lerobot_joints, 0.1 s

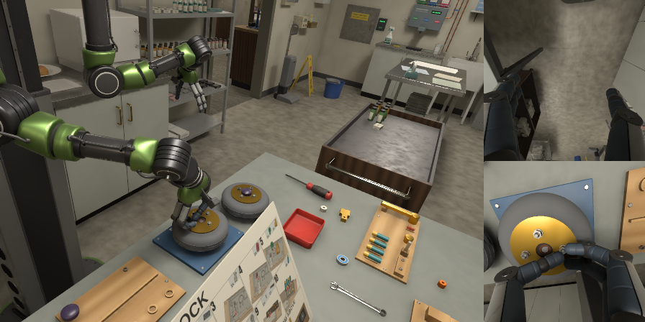R joints -27 17 69 35 -64 118, 530 70 76, 0 0 -100, -18 -98 0, 0, tips 0 -9 128, 12 9 131, -12 6 129. L joints 63 -8 118 -43 -111 -86, 167 550 193, 4 13 -99, -98 17 -1, 126, tips 0 75 145, 12 -74 147, -12 -74 147. Torso joints 845. Base. Camera 879 -457 648, -35 79 -50, 88 46 12
{"right_j1.pos": -26.9, "right_j2.pos": 17.4, "right_j3.pos": 68.9, "right_j4.pos": 34.6, "right_j5.pos": -63.7, "right_j6.pos": 118.1, "right_grip.pos": 0, "right_thumb_x.pos": 0.0, "right_thumb_y.pos": -8.9, "right_thumb_z.pos": 128.2, "right_index_x.pos": 11.5, "right_index_y.pos": 9.3, "right_index_z.pos": 130.5, "right_middle_x.pos": -11.5, "right_middle_y.pos": 6.1, "right_middle_z.pos": 129.0, "left_j1.pos": 62.9, "left_j2.pos": -7.5, "left_j3.pos": 118.3, "left_j4.pos": -42.7, "left_j5.pos": -110.6, "left_j6.pos": -85.7, "left_grip.pos": 100, "left_thumb_x.pos": 0.0, "left_thumb_y.pos": 75.2, "left_thumb_z.pos": 145.4, "left_index_x.pos": 11.5, "left_index_y.pos": -74.1, "left_index_z.pos": 146.5, "left_middle_x.pos": -11.5, "left_middle_y.pos": -74.1, "left_middle_z.pos": 146.5, "t1.pos": 844.8, "forward.pos": 0.0, "left.pos": 0.0, "turn_left.pos": 0.0}

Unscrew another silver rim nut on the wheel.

{"right_j1.pos": -25.3, "right_j2.pos": 22.4, "right_j3.pos": 61.5, "right_j4.pos": 39.6, "right_j5.pos": -77.4, "right_j6.pos": 95.1, "right_grip.pos": 0, "right_thumb_x.pos": 0.0, "right_thumb_y.pos": -5.8, "right_thumb_z.pos": 127.1, "right_index_x.pos": 11.5, "right_index_y.pos": 5.3, "right_index_z.pos": 128.5, "right_middle_x.pos": -11.5, "right_middle_y.pos": 4.7, "right_middle_z.pos": 128.8, "left_j1.pos": 62.9, "left_j2.pos": -7.5, "left_j3.pos": 118.2, "left_j4.pos": -42.8, "left_j5.pos": -110.6, "left_j6.pos": -85.6, "left_grip.pos": 100, "left_thumb_x.pos": 0.0, "left_thumb_y.pos": 75.2, "left_thumb_z.pos": 145.4, "left_index_x.pos": 11.5, "left_index_y.pos": -74.1, "left_index_z.pos": 146.5, "left_middle_x.pos": -11.5, "left_middle_y.pos": -74.1, "left_middle_z.pos": 146.5, "t1.pos": 844.7, "forward.pos": 0.2, "left.pos": -0.1, "turn_left.pos": 0.0}
